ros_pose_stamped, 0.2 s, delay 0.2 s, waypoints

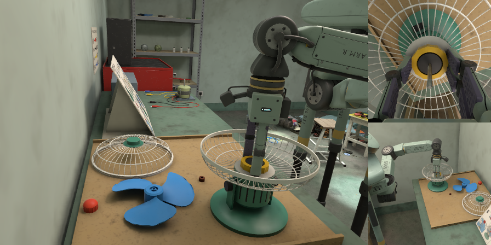R 668 146 136, 0 0 -100, -62 -78 0, 55. Base. Camera 1044 502 380, -46 -82 -33, -88 47 5
pose: {position: {x: 0.6683, y: 0.1463, z: 0.1360}, orientation: {x: -0.944, y: 0.329, z: 0.000, w: 0.001}}
gripper: {position: 0.0547}
base: {forward: 0.0000, left: 0.0000, turn_left: 0.000}

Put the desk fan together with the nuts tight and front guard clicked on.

pose: {position: {x: 0.6677, y: 0.1468, z: 0.1369}, orientation: {x: -0.683, y: 0.730, z: -0.001, w: 0.000}}
gripper: {position: 0.0428}
base: {forward: -0.0006, left: -0.0002, turn_left: 0.000}
